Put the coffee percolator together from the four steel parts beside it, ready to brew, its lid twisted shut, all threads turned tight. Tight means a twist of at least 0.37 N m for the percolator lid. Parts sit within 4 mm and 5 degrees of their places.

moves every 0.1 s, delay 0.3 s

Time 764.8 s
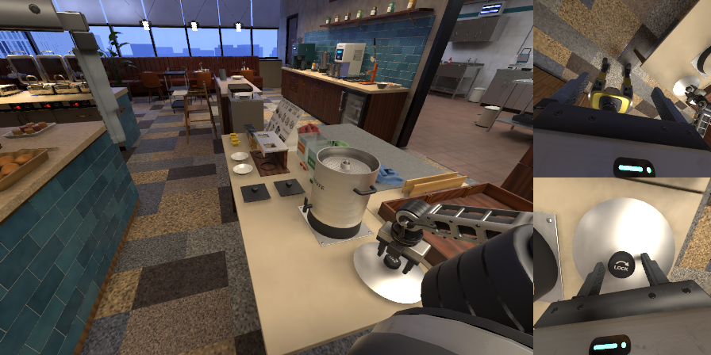C533 R596639345514598510559500420064e612548282 L452519286500600500578500562110e417478225

R500500500500500500490
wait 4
R501491497500499500500
R503479493500498500500
R504465491500496500500e506494475
R504454493500493500500e505493475
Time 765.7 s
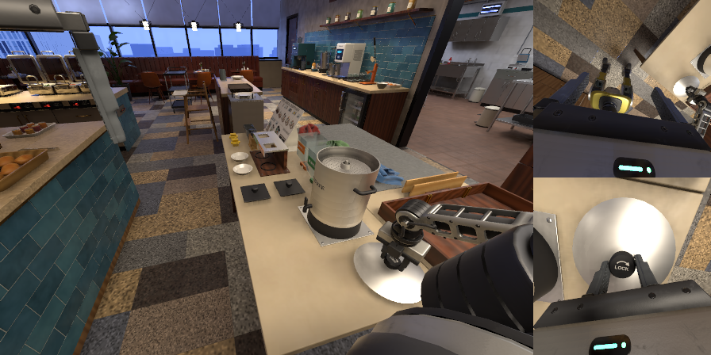C533 R596637344514598510560500420043e612548281 L452519286500600500578500562110e417478225

R502448496500492500500e504490479
R500446499500492500500e503490484
R500445500500492500500e502491488
R500445501500492500500e501493493
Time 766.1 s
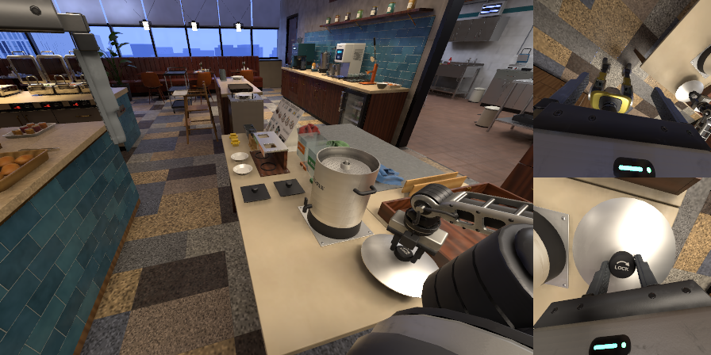C533 R597619342513598512567500426043e614544270 L452519286500600500578500562110e417478225

R499445501500492499500e501493496
R499446501500492499500e500494502
R499446502499491500500e500495506
R498446505500491500500e500491510
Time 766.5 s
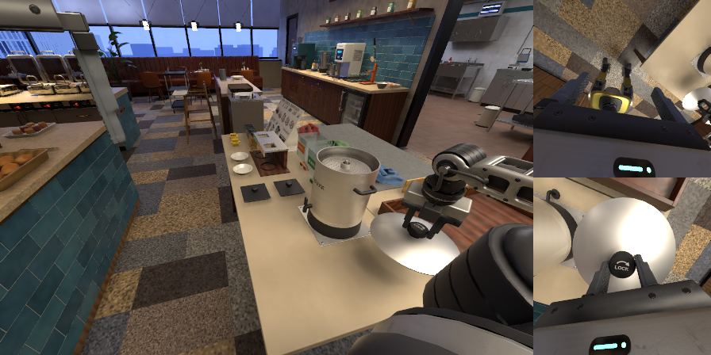C533 R597594342512598514575500434043e615541266 L452519286500600500578500562110e417478225

R493450514500491500500e499480519 Le501500500
R488457524500490500500e496472529
R481470537500489500500
R477483545500490500500
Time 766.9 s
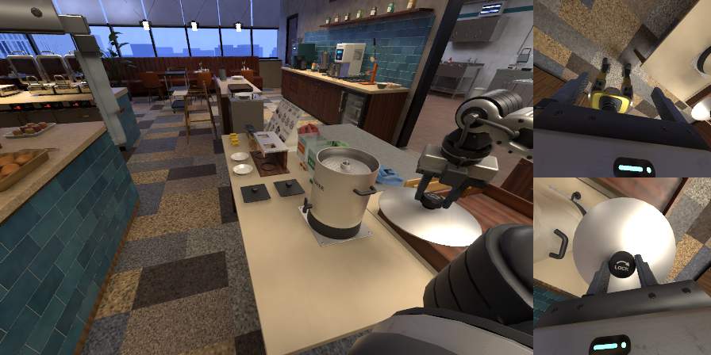C533 R596571344510598515584500445043e615536271 L452519286500600500578500562110e417478225

R476493549500491500500
R476498550501492500500
R476500549501492500500
R476500549501492500500
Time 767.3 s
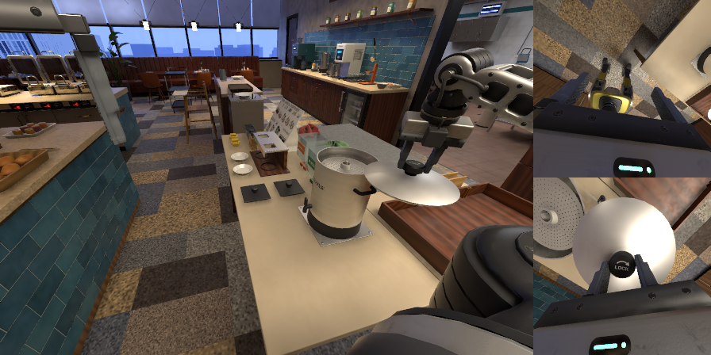C533 R588563360507599515590500457043e612530286 L452519286500600500578500562110e417478225

R476500550501492499500
R476500549501492499500
R478500546501493500500
R481499540502494500500e463499530 Le501500500
